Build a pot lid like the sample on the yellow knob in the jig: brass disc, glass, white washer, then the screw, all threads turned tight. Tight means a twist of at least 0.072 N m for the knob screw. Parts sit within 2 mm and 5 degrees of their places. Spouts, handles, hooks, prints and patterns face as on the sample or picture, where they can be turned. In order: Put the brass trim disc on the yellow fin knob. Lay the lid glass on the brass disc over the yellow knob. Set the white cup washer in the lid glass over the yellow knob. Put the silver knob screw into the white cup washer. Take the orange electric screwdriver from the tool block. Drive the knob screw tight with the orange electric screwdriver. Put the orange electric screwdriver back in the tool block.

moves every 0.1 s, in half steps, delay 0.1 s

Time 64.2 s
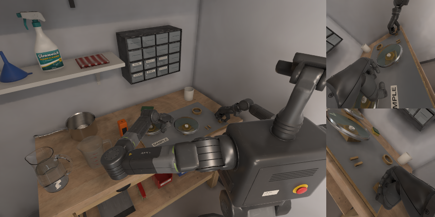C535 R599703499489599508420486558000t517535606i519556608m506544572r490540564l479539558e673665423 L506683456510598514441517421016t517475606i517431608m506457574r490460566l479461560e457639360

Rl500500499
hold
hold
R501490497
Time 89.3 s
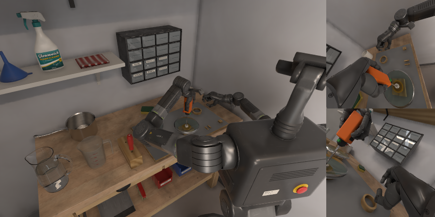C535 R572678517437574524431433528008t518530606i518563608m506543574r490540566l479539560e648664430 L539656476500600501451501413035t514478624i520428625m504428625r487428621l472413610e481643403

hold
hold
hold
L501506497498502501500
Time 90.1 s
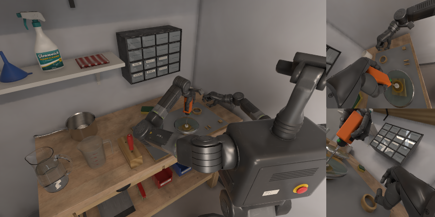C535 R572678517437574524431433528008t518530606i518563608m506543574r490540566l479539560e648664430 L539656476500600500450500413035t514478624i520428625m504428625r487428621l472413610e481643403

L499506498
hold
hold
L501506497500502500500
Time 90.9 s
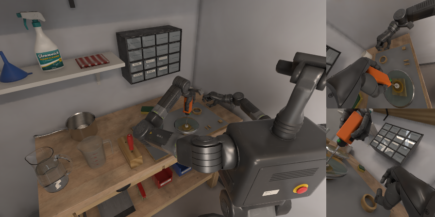C535 R572678517437574524431433528008t518530606i518563608m506543574r490540566l479539560e648664430 L539656476500600500449500414035t514478624i520428625m504428625r487428621l472413610e481643403

hold
L501506497
hold
hold
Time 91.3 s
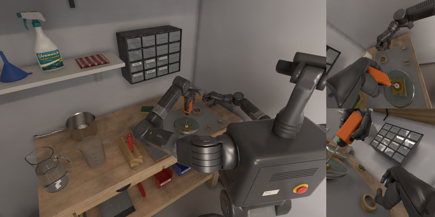C535 R572678517437574524431433528008t518530606i518563608m506543574r490540566l479539560e648664430 L539656476500600500449500414035t514478624i520428625m504428625r487428621l472413610e481643403

hold
L501506497500502500500
hold
hold
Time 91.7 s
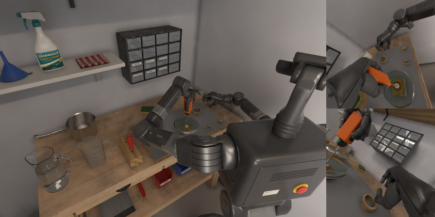C535 R572678517437574524431433528008t518530606i518563608m506543574r490540566l479539560e648664430 L539656476500600500449500414035t514478624i520428625m504428625r487428621l472413610e481643403

hold
hold
hold
L501506497
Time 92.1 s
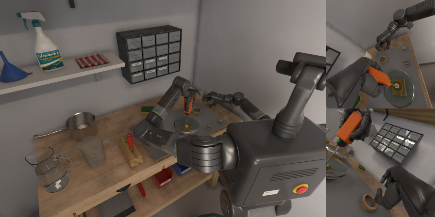C535 R572678517437574524431433528008t518530606i518563608m506543574r490540566l479539560e648664430 L539656476500600500449500414035t514478624i520428625m504428625r487428621l472413610e481643403

hold
hold
L501506497500502500500
hold
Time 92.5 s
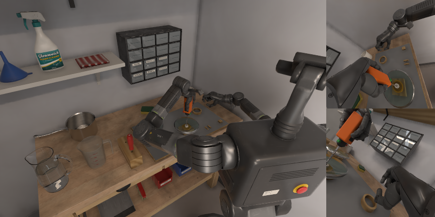C535 R572678517437574524431433528008t518530606i518563608m506543574r490540566l479539560e648664430 L539656476500600500449500414035t514478624i520428625m504428625r487428621l472413610e481643403

hold
hold
hold
L501496497
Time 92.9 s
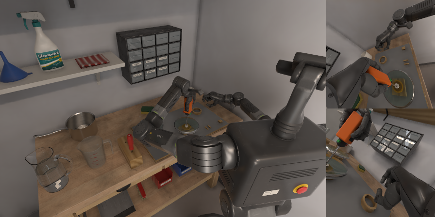C535 R572678517437574524431433528008t518530606i518563608m506543574r490540566l479539560e648664430 L539656476500600500448500414035t515478624i519428625m504428625r487429621l472413610e481643403

hold
hold
Lm501513496r501507498
hold
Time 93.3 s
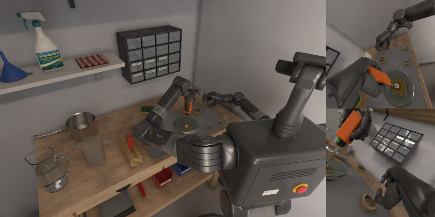C535 R572678517437574524431433528008t518530606i518563608m506543574r490540566l479539560e648664430 L539656476500600500449500414035t516478624i519427625m503428625r487429621l472413610e481643403

L502496499502498499500
L502496499502490499500
L502496499502484499500
L502496499500482500500t499457481i501526492
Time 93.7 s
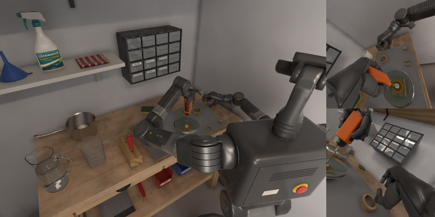C535 R572678517437574524431433528008t518530606i518563608m506543574r490540566l479539560e648664430 L539656476500600500453500412035t516478624i519428625m504428625r487429621l472413610e481643403

L502496499500482500500
L503496501501480502500
L502496499503480501500
L502496499502480499500
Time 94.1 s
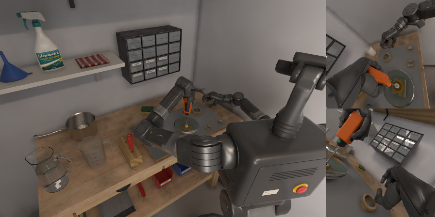C535 R572678517437574524431433528008t518530606i518563608m506543574r490540566l479539560e648664430 L539656476500600500465500406036t513479624i521428625m504428625r488428621l472413610e481643404

L502496499500482500500
L502496499500486500500
L502494499501490502500t504456482i499524493r500508498
L501492497500492500500
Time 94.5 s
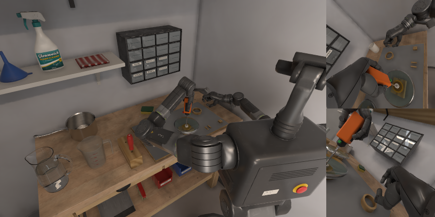C535 R572678517437574524431433528008t518530606i518563608m506543574r490540566l479539560e648664430 L539656477500600500476500403036t513479624i521429625m504428625r488428621l472413610e482644405

L501488497
L501482497
L503484497
hold
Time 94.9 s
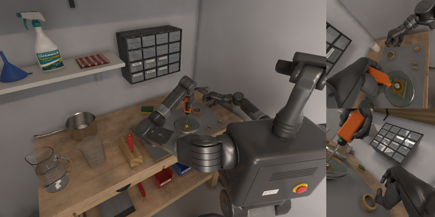C535 R572678517437574524431433528008t518530606i518563608m506543574r490540566l479539560e648664430 L539654477500600500479500402036t513479624i521428626m504428625r487428621l472413610e483643405

L502494499
hold
hold
hold
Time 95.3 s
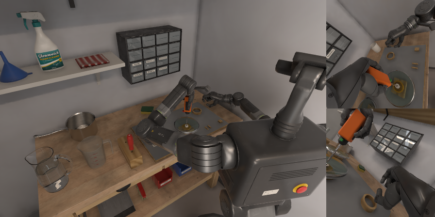C535 R572678517437574524431433528008t518530606i518563608m506543574r490540566l479539560e648664430 L539654477500600500479500402036t513479624i521428626m504428625r487428621l472413610e483643406

L498476495503502501500
L491458489504506500500t505456482i499525492
L463450470508510499500
L433458453510512498500
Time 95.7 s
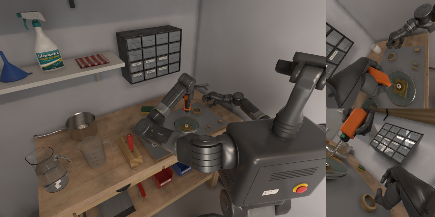C535 R572678517437574524431433528008t518530606i518563608m506543574r490540566l479539560e648664430 L538649476500600502476502403036t514479624i521428626m504428625r487428621l472413610e482641406

L409468442510514498500
L402476441510514498500
L406486445507500497500
L412492454504482498500
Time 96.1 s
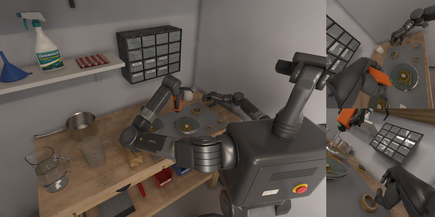C535 R572678517437574524431433528008t518530606i518563608m506543574r490540566l479539560e648664430 L522644466502600509468509406036t514479624i521428626m504428625r487428621l472413610e469640390

L419496459502470499500
L420498463501464502500
L420498463501460502500
L419498461500458500500
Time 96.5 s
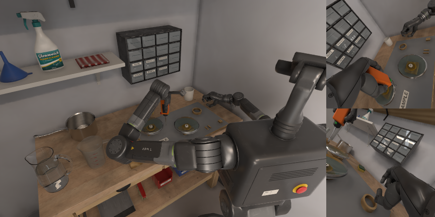C535 R572678517437574524431433528008t518530606i518563608m506543574r490540566l479539560e648664430 L503644457501599512488512401036t514479624i521428626m504428625r487428621l472413610e459637373

L421498460500460500500
L422498462501460502500
L422498462501460502500
L420498463500460500500
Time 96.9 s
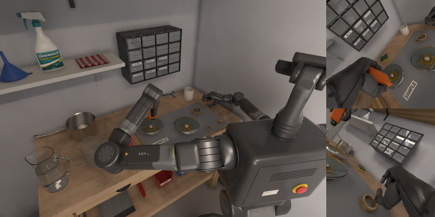C535 R572678516437574524431433528008t518530606i518563608m506543574r490540566l479539560e648664430 L486644449497599512517512402036t514479624i521428626m504428625r487428621l472413610e454629358

L421498465500466500500
L425500468498470501500
L426502471496476500500
L422506473495482498500
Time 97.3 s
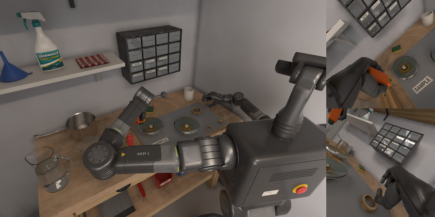C535 R572678516437574524431433528008t518530606i518563608m506543574r490540566l479539560e648664430 L469645442495599510540511409036t514479624i521428626m504428625r487428621l472413610e453615343

L421508476494484496500e509442461
L422510477492486497500
L438510484495488498500
L451508489496490500500
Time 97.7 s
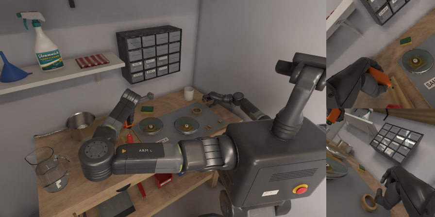C535 R572678516437574524431433528008t518530606i518563608m506543574r490540566l479539560e648664430 L453648437497600505550506413036t514479624i521428626m504428625r487428621l472413610e454604335

L473504492
L487498495498498501500t505456482r501508498
hold
hold
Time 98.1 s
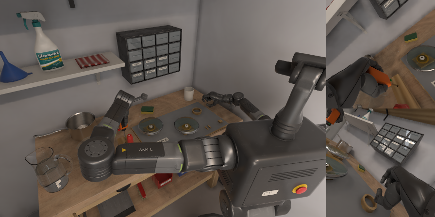C535 R572678517437574524431433528008t518530606i518563608m506543574r490540566l479539560e648664430 L448649436498600503553504415036t515479624i521428626m504428625r488428621l472413610e455602334

hold
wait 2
L502508499
L503520501502500499500
L502526504499500498500
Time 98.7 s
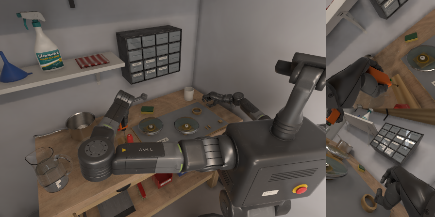C535 R572678517437574524431433528008t518530606i518563608m506543574r490540566l479539560e648664430 L447650436497600503553504415036t516479624i521428626m504428625r488429621l472413610e455602334

L499524507497500497500
L497524508494500496500
L498526505495500498500
L502544499
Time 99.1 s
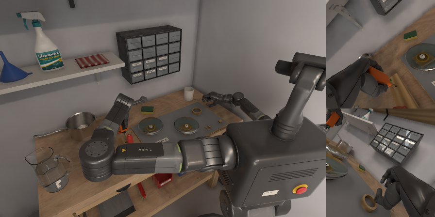C535 R572678516437574524431433528008t518530606i518563608m506543574r490540566l479539560e648664430 L447655438499600502553502415036t516479624i521428626m504428625r488429621l472413610e454606337

L501564497t503456481r500505499
L500548500500500500500
L504530498
L505514498
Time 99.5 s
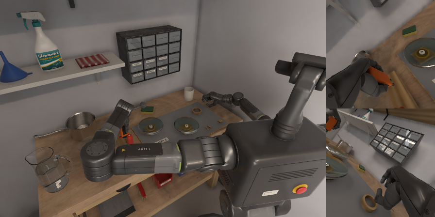C535 R571678517438574524431433528008t518530606i518563608m506543574r490540566l479539560e648664430 L446665438500600500553500415035t517479624i521428626m504429625r488429621l472413610e453608338

L505506498t502465488i499520494m500510497r500504499
L504500498t500488498i500507499m500503499r500501500
Lt500501500i500499500m500499500r500499500
Lt500501500m500499500r500498500l500499500
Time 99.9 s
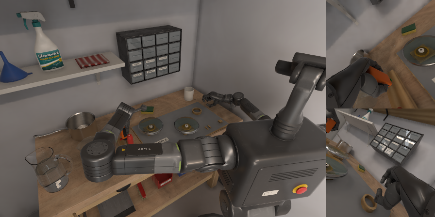C535 R572678517437574524431433528008t518530606i518563608m506543574r490540566l479539560e648664430 L447668438500600500553500415036t517479624i521428626m504428625r487429621l472413610e453609338

Lt500501500i500498500m500498500r500498500l500498499
Lt500501500i500498500m500498500r500497500l500497499
Lt500505500i500495500m500495500r500495500l500494498
Lt499509500i500491500m500490500r500489500l500490496
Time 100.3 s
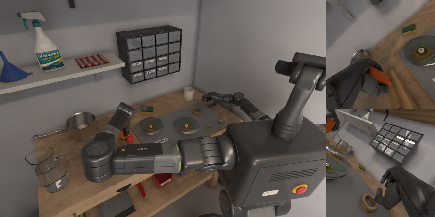C535 R572678517437574524431433528008t518530606i518563608m506543574r490540566l479539560e648664430 L447668438500600500553500415042t517482625i521425626m504426625r487427621l472411609e453609338

Lt498511500i500489500m500487500r500487500l500490495
Lm500492500r500491500l500492496
Ll500495498
Lt499501500l499498499
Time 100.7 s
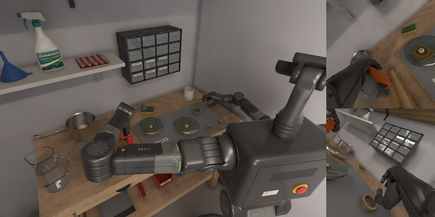C535 R572678517437574524431433528008t518530606i518563608m506543574r490540566l479539560e648664430 L447668438500600500553500415064t516493625i521414626m504413625r487413621l473402605e453609338

Ll500501500
Ll500502501
Ll500503502
hold
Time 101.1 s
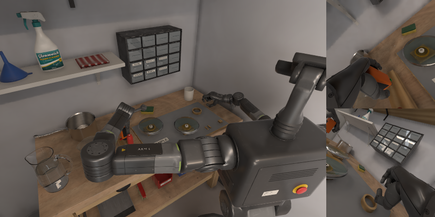C535 R572678517437574524431433528008t518530606i518563608m506543574r490540566l479539560e648664430 L447668438500600500553500415066t515494625i521413626m504413625r487413621l472401605e453609338

Ll500504502
Ll500503501
L503486497503500501500l500503501
L505468496508500503500l500503501
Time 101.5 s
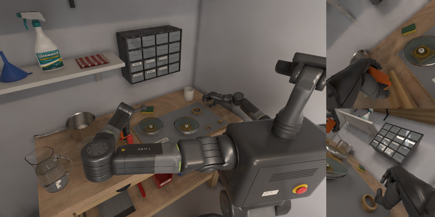C535 R572678517437574524431433528008t518530606i518563608m506543574r490540566l479539560e648664430 L447668438500600500553500415066t515494625i521413626m504413625r487413621l472406607e453609338

L506448493511500506500l500504502
L507434490515500509500
L508424488518500512500
L511418484524500514500
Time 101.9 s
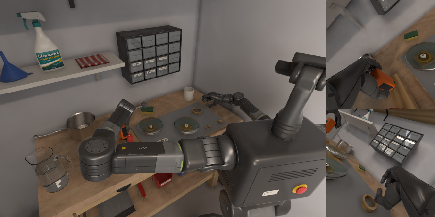C535 R572678517437574524431433528008t518530606i518563608m506543574r490540566l479539560e648664430 L447658437495599509553510416066t515494625i521413626m504413625r487413621l472410609e455602335

L526418489526504515500
L549424498529508516500l500501500
L568442511528516514500
L580462522525526511500
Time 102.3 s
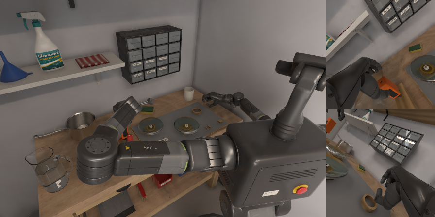C535 R572678516437574524431433528008t518530606i518563608m506543574r490540566l479539560e648664430 L453642437485595527547531418066t515494625i521413626m504413625r487413621l472411609e459592326

L581476530521530508500
L579482531518530507500
L568482525516526506500
L551486517512520503500
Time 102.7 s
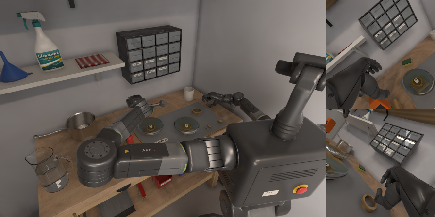C535 R572678516437574524431433528008t518530606i518563608m506543574r490540566l479539560e648664430 L467637442486590542530544416066t515494625i521413626m504413625r487412621l472411609e458595326

L530490509507512501500
hold
L504498500
L502498499
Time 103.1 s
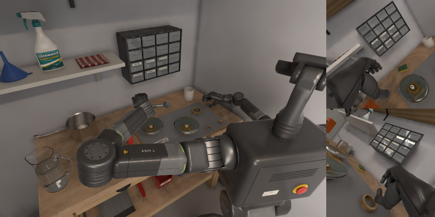C535 R572678516437574524431433528008t518530606i518563608m506543574r490540566l479539560e648664430 L474636445489587548521550416066t515494625i521413626m504413625r487412621l472411609e457598328

hold
L502496499501500502500
hold
L504498498
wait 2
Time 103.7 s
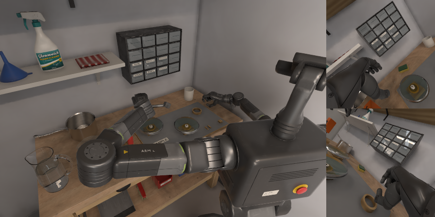C535 R572678516437574524431433528008t518530606i518563608m506543574r490540566l479539560e648664430 L474636446488587549521550416066t515494625i521413626m504413625r487412621l472411609e457598328

hold
hold
hold
hold
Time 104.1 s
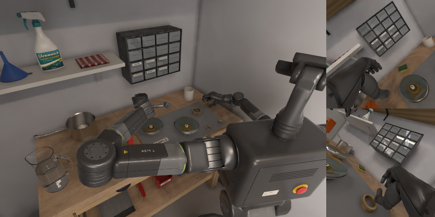C535 R572678516437574524431433528008t518530606i518563608m506543574r490540566l479539560e648664430 L474636445488587549521550416066t515494625i521413626m504413625r487412621l472411609e457598328

hold
hold
hold
hold
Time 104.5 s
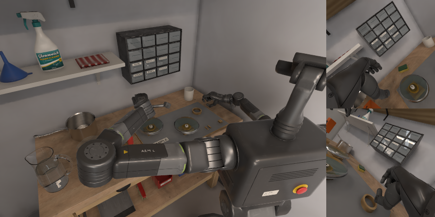C535 R572678516437574524431433528008t518530606i518563608m506543574r490540566l479539560e648664430 L474636445488587549521550416066t515494625i521413626m504413625r487412621l472411609e457598328

done
